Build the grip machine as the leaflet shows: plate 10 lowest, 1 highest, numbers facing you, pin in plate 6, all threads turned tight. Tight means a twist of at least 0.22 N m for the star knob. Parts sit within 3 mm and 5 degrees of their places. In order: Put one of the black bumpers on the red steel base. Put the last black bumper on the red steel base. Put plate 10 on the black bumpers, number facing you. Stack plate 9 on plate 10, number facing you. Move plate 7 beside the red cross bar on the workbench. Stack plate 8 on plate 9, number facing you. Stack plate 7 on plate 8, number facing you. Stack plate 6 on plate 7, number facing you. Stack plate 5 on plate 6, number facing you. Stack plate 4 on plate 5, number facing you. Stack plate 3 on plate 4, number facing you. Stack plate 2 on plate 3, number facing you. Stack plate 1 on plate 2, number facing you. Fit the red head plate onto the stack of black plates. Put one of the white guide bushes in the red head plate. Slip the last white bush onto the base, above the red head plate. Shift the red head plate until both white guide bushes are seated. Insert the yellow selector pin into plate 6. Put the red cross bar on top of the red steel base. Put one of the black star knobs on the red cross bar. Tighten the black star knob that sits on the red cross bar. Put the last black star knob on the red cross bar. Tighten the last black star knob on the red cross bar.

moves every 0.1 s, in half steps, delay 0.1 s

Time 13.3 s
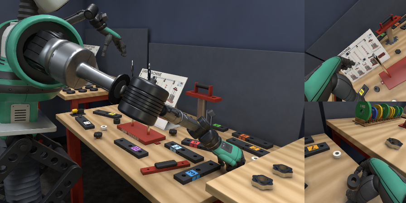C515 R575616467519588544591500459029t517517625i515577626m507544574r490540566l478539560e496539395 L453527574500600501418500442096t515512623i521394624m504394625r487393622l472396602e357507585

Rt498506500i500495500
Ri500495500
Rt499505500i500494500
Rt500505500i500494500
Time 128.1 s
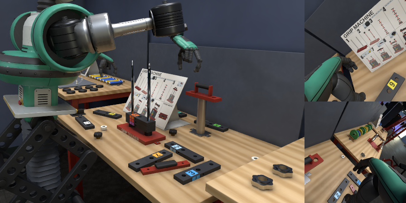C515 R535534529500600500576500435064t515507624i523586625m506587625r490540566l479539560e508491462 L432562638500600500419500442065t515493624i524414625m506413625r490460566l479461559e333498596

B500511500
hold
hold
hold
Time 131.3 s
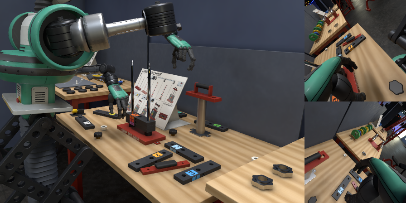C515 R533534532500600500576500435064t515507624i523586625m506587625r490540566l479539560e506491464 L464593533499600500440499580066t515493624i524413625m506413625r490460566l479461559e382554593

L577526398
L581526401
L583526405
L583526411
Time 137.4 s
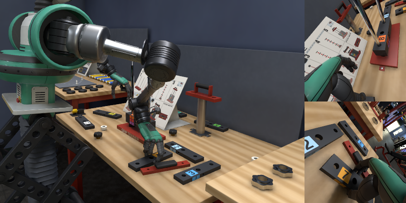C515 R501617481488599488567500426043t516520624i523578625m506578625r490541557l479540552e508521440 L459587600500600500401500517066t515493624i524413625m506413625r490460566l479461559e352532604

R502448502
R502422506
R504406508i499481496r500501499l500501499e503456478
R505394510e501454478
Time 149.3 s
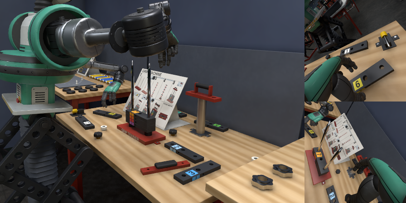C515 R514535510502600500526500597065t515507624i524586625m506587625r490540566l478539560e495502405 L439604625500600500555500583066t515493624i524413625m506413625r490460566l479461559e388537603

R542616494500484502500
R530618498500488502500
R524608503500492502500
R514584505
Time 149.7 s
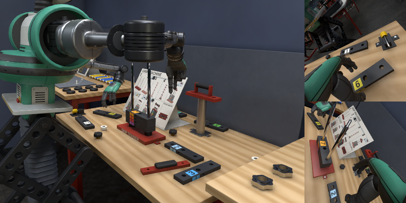C515 R522559510500600500517500598065t515507624i524586625m506587625r490540566l478539560e496507405 L439604625500600500555500583066t515494624i524413625m506413625r490460566l479461559e388537603

R508556506500498500500
R504526502
R500508500
hold
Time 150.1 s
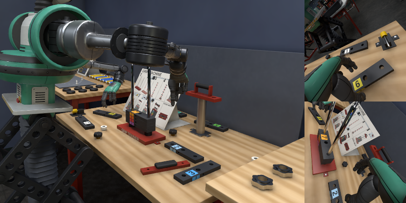C515 R523567510500600500517500599065t515507624i524586625m506587625r490540566l478539560e497509407 L439604625500600500555500583066t515493624i524413625m506413625r490460566l479461559e388537603

hold
L496510496
L492524494t500496500i500504500m500503500
L485538491t500494500i500506500m500505500
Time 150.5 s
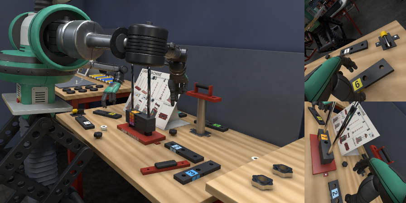C515 R523567510500600500517500599065t515507624i524586625m506587625r490540566l478539560e497509407 L438606625500600500555500583065t515493624i524414625m506413625r490460566l479461559e387538602

L483546491500502500500t500494500i500506500m500505500
L486546495t500495500i500506500m500505500
L492538498t500495500i500505500m500505500
L494528500i500505500m500505500
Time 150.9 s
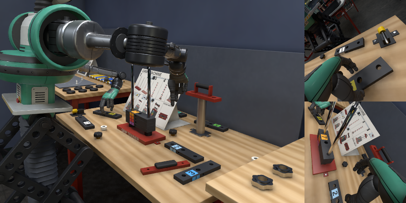C515 R523567510500600500517500599065t515507624i524586625m506587625r490540566l478539560e497509407 L436615623500600500556500583050t515486624i524421625m506420625r490460566l479461559e387541601

L496518500t500496500i500500501m500505500
Lt500501500m500501500
Lt500488499i499506500m500505499r500500499l500500499
Lt502474495i499513498m500512497r500500497l500500497
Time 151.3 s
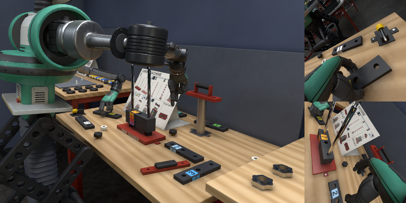C515 R523567510500600500517500599065t515507624i524586625m506587625r490540566l478539560e497509407 L435618623500600500556500583047t515484624i524422626m506422625r490460566l479461559e388542600

Lt503465490i498518496m500517495
L500500500t503467490r500500497l501500497
Lt503465489i498520496m499519494r500500497
Lr500500497l501499498
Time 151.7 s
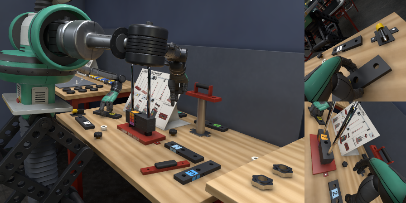C515 R523567510500600500517500599065t515507624i524586625m506587625r490540566l478539560e497509407 L435618623500600499556501583043t515481624i524423625m506423625r490460562l479460555e388542600

Lr500500497l500500498
hold
Lr500499497l500500498
hold
hold
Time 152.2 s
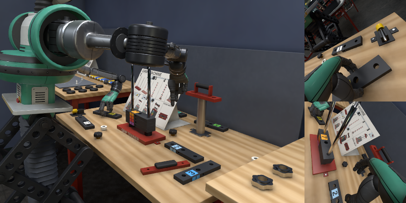C515 R523567510500600500517500599065t515507624i524586625m506587625r490540566l478539560e497509407 L435618623500600499556501583043t515481624i524423625m506424625r490460558l479460553e388542600

L500492500r500499499l500499499
L500482500
L502466500500498500500
L506450496500496500500r499499499l500499499
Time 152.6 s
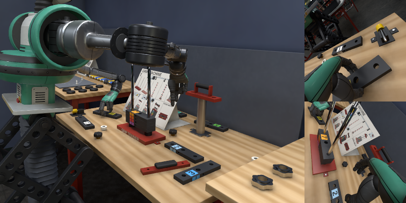C515 R523567511500600500517500599065t515507624i524586625m506587625r490540566l478539560e497509407 L435616624499600500556501583043t515481624i524423626m506424625r490459557l478459552e387542601

L511432489500488498500
L515412479500478498500e469476520
L520400471500468500500e463474518
L524396463500458500500e463478514
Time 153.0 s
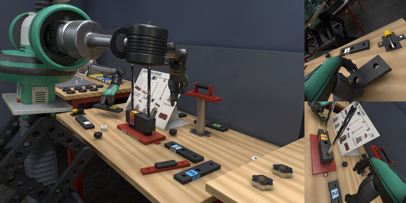C515 R523567511500600500517500599065t515507624i524586625m506587625r490540566l478539560e497509407 L438602621500600500546500589043t515481624i524423626m506424625r490458556l478458551e381537604

L527396452500448500500e457482512
L529392446500440500500e451478511
L525390441498436500500e446476509
L521388441498434498500e444472507
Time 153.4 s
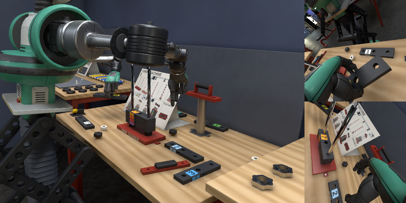C515 R523567511500600500517500599065t515507624i524586625m506587625r490540566l478539560e497509407 L443582611499600501510499600043t515481624i524423626m506424625r490458556l478458551e371533606

L517390443498434498500e442468507
L515392443498434498500e448464507
L517394445498434498500e452462505
L519394445498434498500
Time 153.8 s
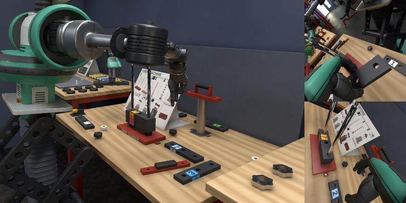C515 R523567511500600500517500599065t515507624i524586625m506587625r490540566l478539560e497509407 L446560599499600501464499593043t515481624i524423626m506424625r490458556l478458551e360526608

L521396447498434498500
L523400447500436498500
L525404451500436498500
L529408450498434498500
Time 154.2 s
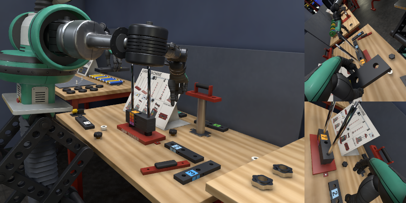C515 R523567510500600500517500599065t515507624i524586625m506587625r490540566l478539560e497509407 L450541588499600501426499567043t515481624i524423626m506424625r490458556l478458551e356520608

L535416450498434500500
L541424450498436500500
L547434451500436500500
L549446451500434500500
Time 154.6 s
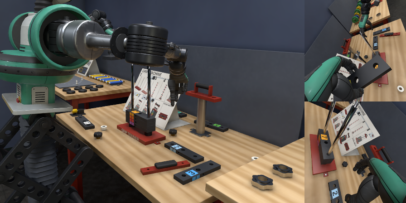C515 R523567510500600500517500599065t515507624i524586625m506587625r490540566l478539560e497509407 L457526578499600500403499526043t515481624i524423626m506424625r490458556l478458551e368517611

L553460451500434500500
L558474453500436500500
L560490453500438500500
L558502455502440500500e601474478
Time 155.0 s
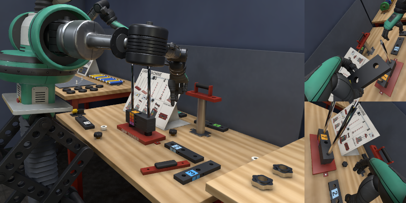C515 R523567510500600500517500599065t515507624i524586625m506587625r490540566l478539560e497509407 L469519568499600499402499479043t515481624i524423626m506424625r490458556l478458551e390513609

L550510461502448500500e581468478
L540514470502458500500e559468481
L529514478500470500500e541474484
L519508485500480500500e527480488
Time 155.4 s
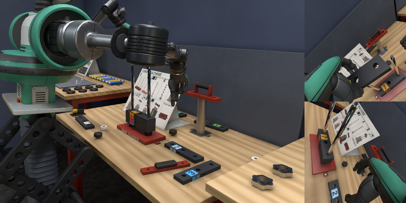C515 R523567510500600500517500599065t515507624i524586625m506587625r490540566l478539560e497509407 L479523561499600500415499447043t515481624i524423626m506424625r490458556l478458551e404507604

L510502491500490498500e514488493
Le504494498
L498494498500500500500
L496492500
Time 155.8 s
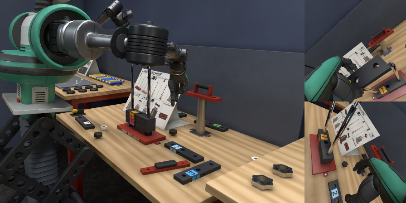C515 R523567510500600500517500599065t515507624i524586625m506587625r490540566l478539560e497509407 L481525559500600500419499441043t515481624i524423626m506424625r490458556l478458551e405506604

L498492498
L504494492502500500500e506492498
L511496483504502500500e512486495
L518500471506502498500e521476489
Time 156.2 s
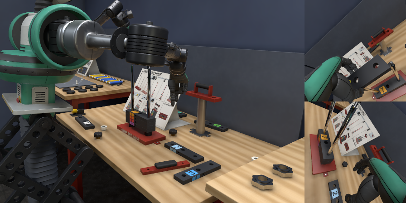C515 R523567511500600500517500599065t515507624i524586625m506587625r490540566l478539560e497509407 L482525558499600501419500442043t515481624i524423626m506424625r490458556l478458551e407505603

L524502463506502498500e531478482
L522504465506502498500e531490482
L517506473506502498500e525498485
L507514488e510500493
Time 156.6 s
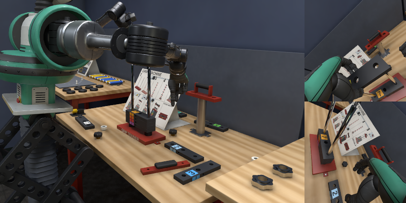C515 R523567510500600500517500599065t515507624i524586625m506587625r490540566l478539560e497509407 L487527552501600505418504443043t515481624i524423626m506424625r490458556l478458551e413503599

L500518496
L496522500
L498522498
L500516498
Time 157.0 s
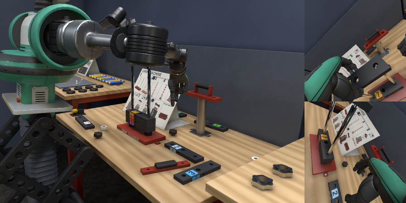C515 R523567510500600500517500599065t515507624i524586625m506587625r490540566l478539560e497509407 L487533551501600505418504443043t515481624i524423626m506424625r490458556l478458551e413505599

L498508498
L498500498
hold
hold
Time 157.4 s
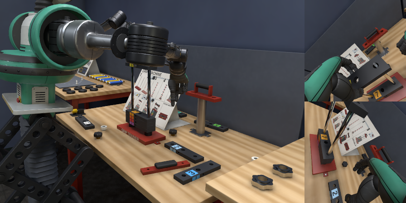C515 R523567510500600500517500599065t515507624i524586625m506587625r490540566l478539560e497509407 L487535551501600505418504443043t515481624i524423626m506424625r490458556l478458551e412506599

hold
hold
L498492498
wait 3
L498506498
L496522498
L496546498
L496564498
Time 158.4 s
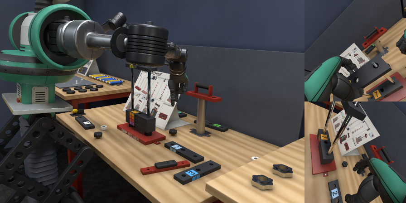C515 R523567510500600500517500599065t515507624i524586625m506587625r490540566l478539560e497509407 L487539551501600505418504443043t515481624i524423626m506424625r490458556l478458551e412508600

L496580498e492534502
L496584498e492534502
L496586498e492536500
L496586498e492538498
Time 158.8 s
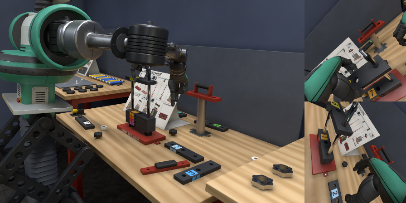C515 R523567510500600500517500599065t515507624i524586625m506587625r490540566l478539560e497509407 L487556551501600505418504443043t515481624i524423626m506423625r490458556l478458551e410516600

L496586496e494536496
L494588496e494538494
L494586496e496538492
L494582496502502500500e496534492
